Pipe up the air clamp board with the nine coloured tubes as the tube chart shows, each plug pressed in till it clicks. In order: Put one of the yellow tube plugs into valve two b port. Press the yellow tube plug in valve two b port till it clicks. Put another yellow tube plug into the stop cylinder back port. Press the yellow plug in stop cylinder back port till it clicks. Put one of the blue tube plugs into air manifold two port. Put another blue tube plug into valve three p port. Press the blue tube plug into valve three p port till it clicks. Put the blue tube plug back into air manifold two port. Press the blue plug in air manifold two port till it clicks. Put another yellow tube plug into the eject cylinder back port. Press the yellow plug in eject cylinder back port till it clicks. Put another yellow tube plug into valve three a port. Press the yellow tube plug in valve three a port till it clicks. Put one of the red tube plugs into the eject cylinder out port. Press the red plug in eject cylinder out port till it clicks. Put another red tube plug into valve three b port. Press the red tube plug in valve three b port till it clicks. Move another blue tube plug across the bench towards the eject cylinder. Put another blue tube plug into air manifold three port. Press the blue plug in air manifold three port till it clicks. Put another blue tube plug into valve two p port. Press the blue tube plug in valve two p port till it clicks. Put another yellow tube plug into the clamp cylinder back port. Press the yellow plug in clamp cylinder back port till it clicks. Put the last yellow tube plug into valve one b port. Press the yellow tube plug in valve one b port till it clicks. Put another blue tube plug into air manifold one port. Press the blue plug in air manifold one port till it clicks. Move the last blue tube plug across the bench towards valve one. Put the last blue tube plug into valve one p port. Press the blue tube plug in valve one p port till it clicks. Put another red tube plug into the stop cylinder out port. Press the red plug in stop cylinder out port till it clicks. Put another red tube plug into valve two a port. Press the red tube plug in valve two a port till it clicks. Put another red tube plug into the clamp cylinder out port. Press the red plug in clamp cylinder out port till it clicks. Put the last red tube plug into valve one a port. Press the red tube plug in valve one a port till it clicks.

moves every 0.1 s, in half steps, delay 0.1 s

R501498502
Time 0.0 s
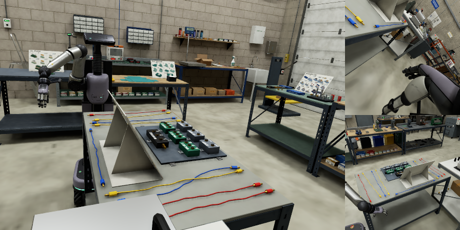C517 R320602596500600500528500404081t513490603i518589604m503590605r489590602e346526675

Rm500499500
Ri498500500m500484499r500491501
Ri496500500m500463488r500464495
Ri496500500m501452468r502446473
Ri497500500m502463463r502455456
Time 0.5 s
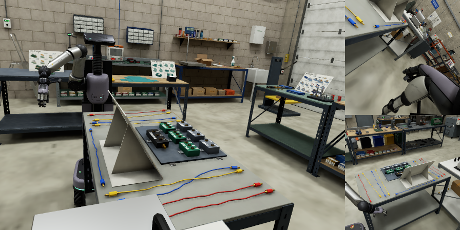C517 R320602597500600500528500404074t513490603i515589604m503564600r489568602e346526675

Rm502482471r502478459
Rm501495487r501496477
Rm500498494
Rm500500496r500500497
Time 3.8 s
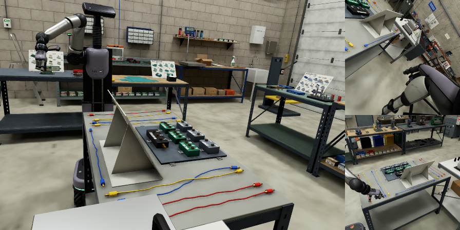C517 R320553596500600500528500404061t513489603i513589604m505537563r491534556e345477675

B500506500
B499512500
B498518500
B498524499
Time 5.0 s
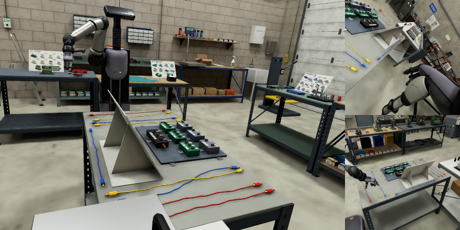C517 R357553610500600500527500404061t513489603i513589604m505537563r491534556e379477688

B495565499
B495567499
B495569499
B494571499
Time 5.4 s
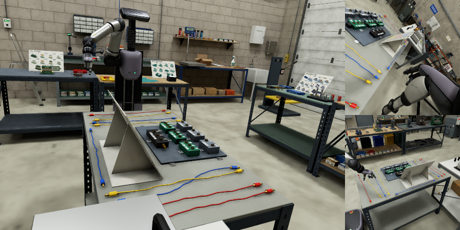C517 R383553620500600500527500404061t513489603i513589604m505537563r491534556e405477698

B494573498
B494574498
B494574499
B494573499
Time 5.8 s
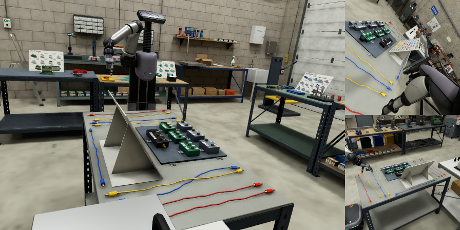C517 R412553631500600500526500404061t513489603i513589604m505537563r491534556e435477708

B495573499
B495572498
B495570498
B494568499
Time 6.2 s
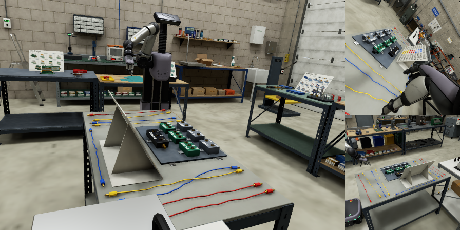C517 R442553642500600500526500403061t513489603i513589604m505537563r491534556e465477719

B495565499
B495562499
B496559499
B496555499
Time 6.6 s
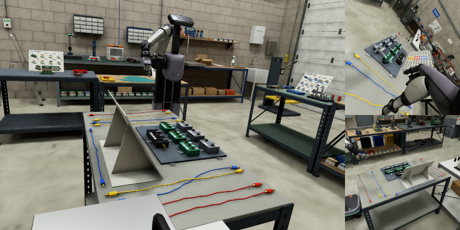C517 R468553652500600500526500403061t513489603i513589604m505537563r491534556e491477729

B496550499
B496546499
B496541499
B497536500
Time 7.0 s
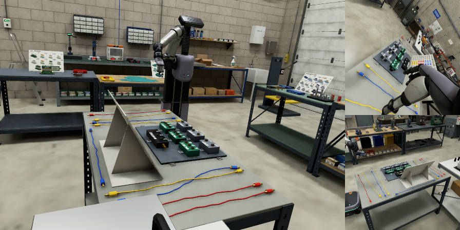C517 R488553659500600500525500403061t513489603i513589604m505537563r491534556e512477736

B498531500
B498525499
B498519499
B499513500
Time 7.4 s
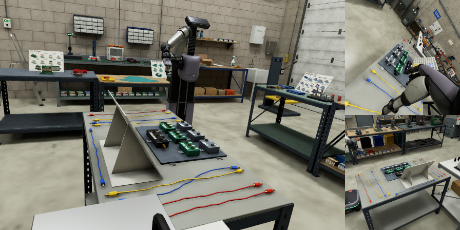C517 R500553663500600500525500403061t513489603i513589604m505537563r491534556e525477741

B500507500
hold
hold
hold
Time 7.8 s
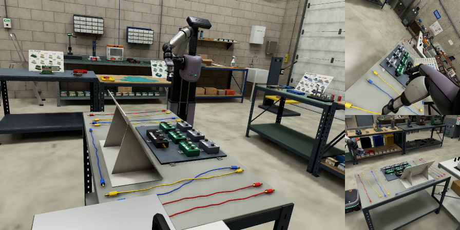C517 R502553664500600500525500403061t513489603i513589604m505537563r491534556e529477742

hold
hold
Rt500503501i500497501
Rt500511501i500489501
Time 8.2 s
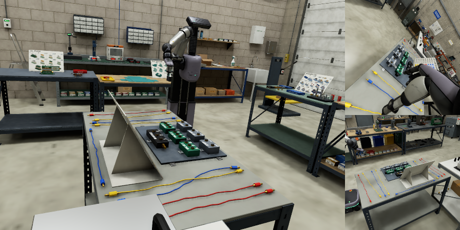C517 R502553664500600500525500403061t513489603i513589604m505537563r491534556e529477742

Rt500511501
Rt500513500i500487500
Rt500511500i500488500
Rt500512500i500487500
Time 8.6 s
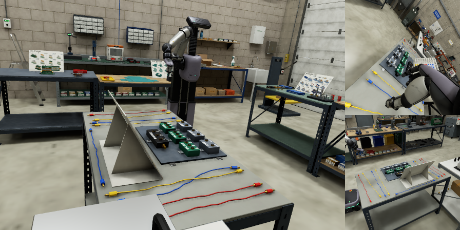C517 R502553664500600500525500403041t513503604i513575605m505537563r491534556e529477742

Rt500514500i500487500
Rt500512500i500488500
Rt500509500i500496500
Rt500507500i500496500
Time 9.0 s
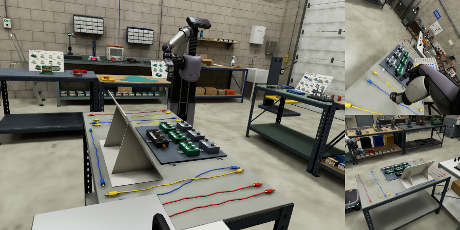C517 R502553664500600500525500403019t513517605i513560605m505537563r491534556e529477742

Rt500503500i499497500
Rt500502499i500497499
Rt501515495i502483495m500500498r500500498
Rt500505499i500495499m500500499r501500500
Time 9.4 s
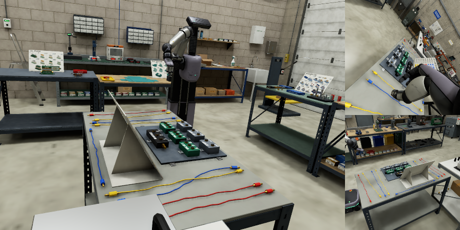C517 R502553664500600500525500403012t513522604i513557605m505537563r491534556e529477742

Rt501514496i502487496m500500498r500500498
Rt499493503i498508503m500500501r500500501
Ri499508502
Rt499491503
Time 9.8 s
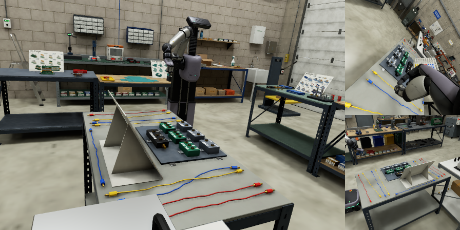C517 R502553664500600500525500403001t513530603i514549604m505537561r492534555e529477742

hold
R501496502
hold
hold
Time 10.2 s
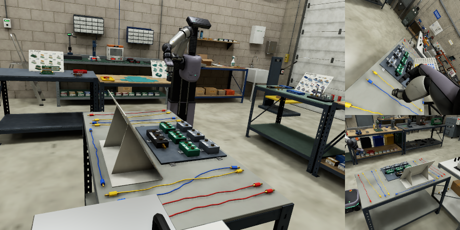C517 R502553664500600500525500403011t512523605i513556605m505537562r492534555e529477742

R503498501
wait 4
R504498503
hold
hold
hold
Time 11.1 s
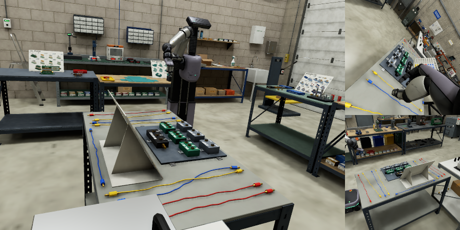C517 R502553664500600500525500403011t512523605i513556605m505537562r492534555e529477742

hold
B502500500
B507501500
B515502500
B525504500
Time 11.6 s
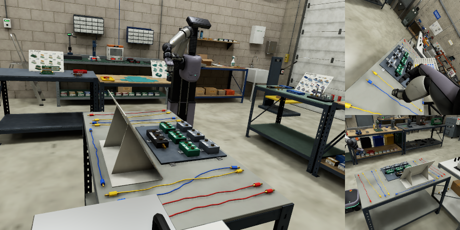C517 R502552663500600500525500403011t512523605i513556605m505537562r492534555e530477741

B534505499
B541506499
B547507499
B554508500
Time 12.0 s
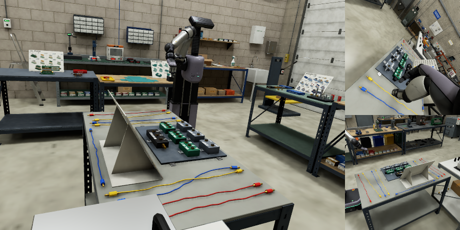C517 R507552650500600500525500403011t512523605i513556605m505537562r492534555e535477728

B559509499
B563510499
B566510499
B569510499
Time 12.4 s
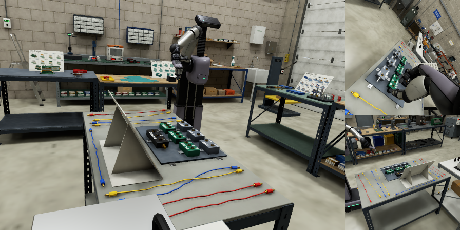C517 R517552627500600500525500403011t512523605i513556605m505537562r492534555e545477705

B570511499
B569511499
B567510500
B565510500
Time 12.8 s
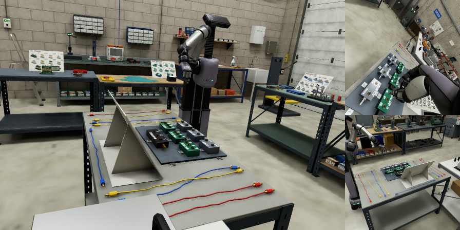C517 R529553599500600500524500403011t512523605i513556605m505537562r492534555e556477677

B562510499
B557509499
B551507499
B544506499
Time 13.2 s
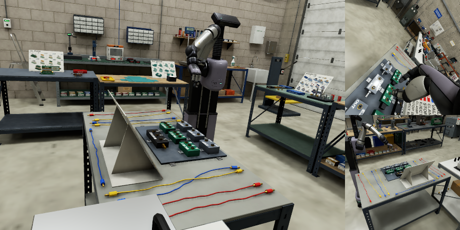C517 R539553573500600500524500403011t512523605i513556605m505537562r492534555e567477652

B537506499
B530505500
B522503500
B512502500
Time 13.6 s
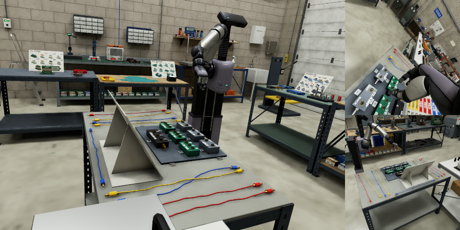C517 R545553558500600500524500403011t512523605i513556605m505537562r492534555e573477636

hold
hold
hold
hold
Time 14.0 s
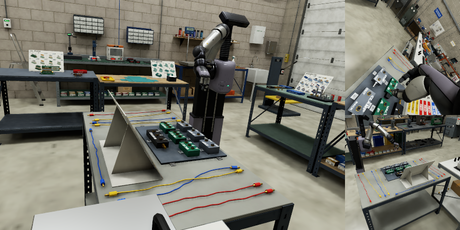C517 R546553556500600500524500403011t512523605i513556605m505537562r492534555e575477634

hold
R497508515503488496500
R490514537502474492500
R482522560506456486500e431484498
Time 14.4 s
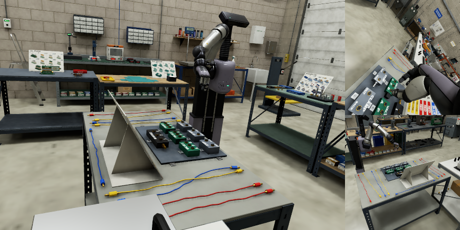C517 R546553556500600500526500403011t512523605i513556605m505537562r492534555e574477634

R477528571507442483500e435496480
R475534577510428481500e450510457
R475536577511420483500e454520447
R479534575513416486500
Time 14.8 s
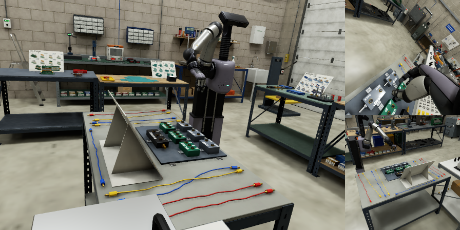C517 R543558567509599506554500416011t512523605i513556605m505537562r492534555e564475631

R479532575512416489500
R479528575510414493500
R479528575507414496500
R482528573504414500500e487518471
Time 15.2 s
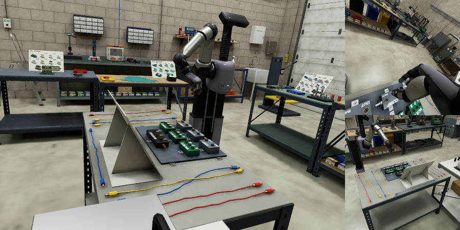C517 R539563580510598517587500451011t512523605i513556605m505537562r492534555e555478624

R481526571503414501500e513522466
R483526570498414501500e527520470
R483526570493414499500e533516476
R481526571489414497500e535512486
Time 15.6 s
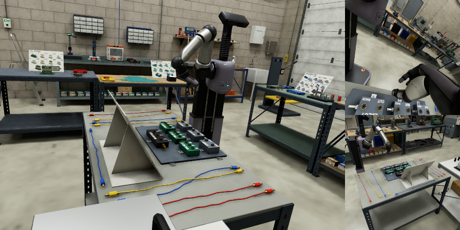C517 R535568592500598521600500500011t512523605i513556605m505537562r492534555e555481619

R479524572486414496500e546514485
R479524572485414492500e550514487
R481524571483414489500e549514490
R480526569481416485500e536510495
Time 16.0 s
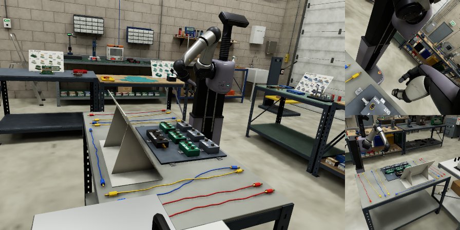C517 R531573604494599512588500548011t512523605i513556605m505537562r492534555e562483617

R478526569481418481500e529510496
R476528569480420475500e525516487
R476530569482420471500e520524478
R477534567485422467500e512532467
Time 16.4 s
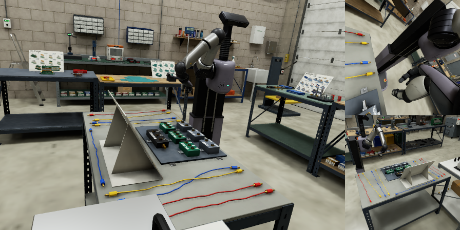C517 R527578615502600499555500583011t512523605i513556605m505537562r492534555e567485616

R477540562489422463500e500540457
R477548560494424458500e489554445
R479558554497424456500e483566439
R481570544501426454500e480584432
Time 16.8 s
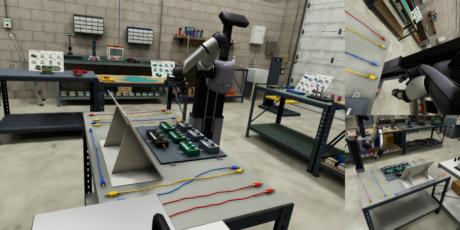C517 R524584626524597497513500599011t512523605i513556605m505537562r492534555e567492609

R485580535505428454500e481600431
R490582524509438457500e487608437
R494576514511448465500e501608450
R498564505507466476500e508592464
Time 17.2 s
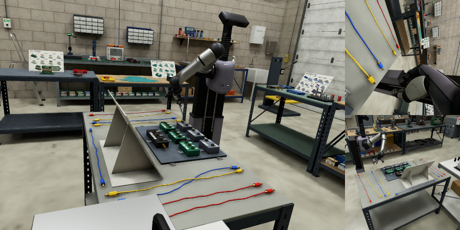C517 R521597633547587515472499596011t512523605i513556605m505537562r492534555e564507597

R499552503e506566477
R501534502
R501520502499498498500
R501508502
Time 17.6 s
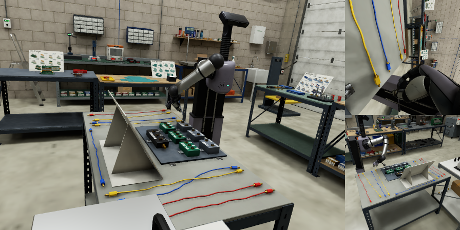C517 R521606634553581525457500591011t512523605i513556605m505537562r492534555e564520592

hold
hold
hold
R502520504500504500500
R501542506500508500500
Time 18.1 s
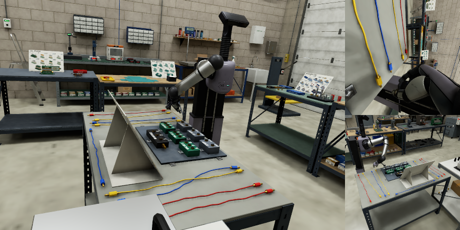C517 R521608634554581525457500590011t512523605i513556605m505537562r492534555e564521592

R501564506
R500570504501506502500
R502562504
R504548503
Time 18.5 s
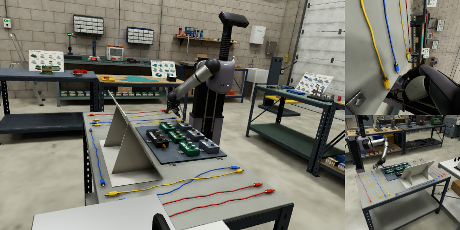C517 R521617634554580524460500592011t512523605i513556605m505537562r492534555e560527590

R503530501498500501500
R501518502
hold
hold
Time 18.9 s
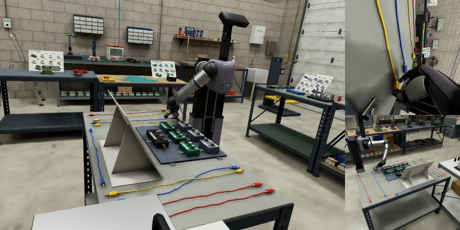C517 R521623634554581523461500592011t512523605i513556605m505537562r492534555e558532590

hold
Rt501507499i500497500
Ri500496500
hold
Rt500504500i500496500
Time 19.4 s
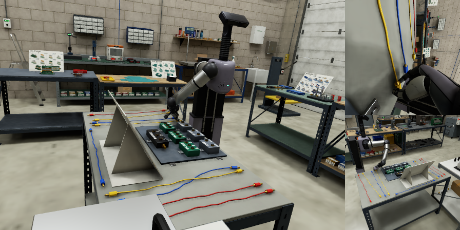C517 R521624634554581523461500592006t512527604i513555605m505537562r492534555e557533589

R503500501t500501500i500495500
Rt500502499i500497499
Rt501506498i501493498m500500498r500500498
Rt502511496i502490496m500500497
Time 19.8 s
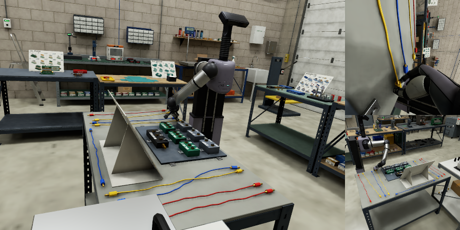C517 R521623635554581523461500592004t512529604i513553606m505537562r492534555e557533589

R503486501t501508497i501492497r500500497
R503462501498502501500t501509497i502491497m500500497
R501428502498512505500t500505499i500495499m500500497r500500498
R502396504496528514500t500504499i500496499r500500498
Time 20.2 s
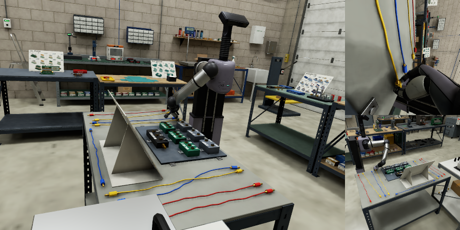C517 R521622634554581523461500592002t513530604i513552605m505537559r492534553e558531590

R503376505494546523500i500496499m500500497r500500498
R506368503494562531500t501505498i501495498r500500498
R509374495496572536500t501507498i501493498m500500498r500500498
R512384480499576537500t501508497i501492497m500500498r500501498
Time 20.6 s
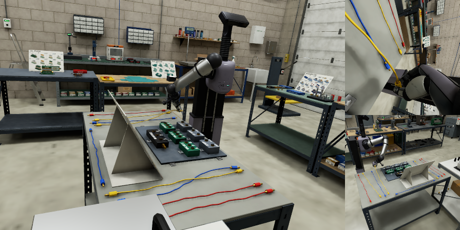C517 R521603634548587509482500598003t513529604i513552605m506537556r492534550e562517593

R512398462505578538500t501510497i502491497m500500498
R515410447508578536500t501511497i502490497r500501498
R515424435513578536500t501512496i502489496m500501498
R516434428516578534500r500501499
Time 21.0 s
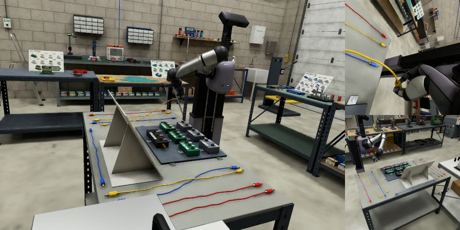C517 R522585629527596492527500596002t513530604i514552605m506537554r492535548e571509598

R518444423521578532500t501512496i501488496r500501499
R516450419524578528500e520500508
R516456419527576526500e499478512
R514458420528576523500e483458516
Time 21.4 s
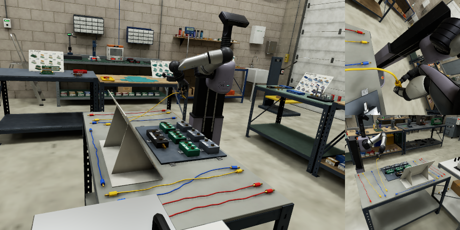C517 R523575616505600496567500575002t513530604i513552605m506538552r492536547e578510600

R513462423531574520500e470452516
R511464426531570515500e457452514
R508468426532568513500e445456511
R505472425532568508500e437462509
